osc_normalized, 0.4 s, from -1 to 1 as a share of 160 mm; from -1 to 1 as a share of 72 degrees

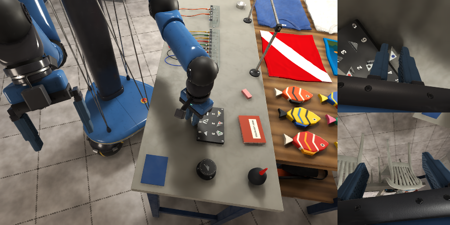R 569 -313 235, 51 -10 -85, 26 97 4, 94. L 612 37 22, 1 0 -100, -100 -8 -1, 21. Camera 854 -272 623, -43 36 -83, 61 79 3

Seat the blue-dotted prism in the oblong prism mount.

[0.000, 0.000, 0.000, 0.000, 0.000, 0.000, -1.00, 0.000, 0.000, 0.000, -0.001, -0.001, 0.000, 0.98]
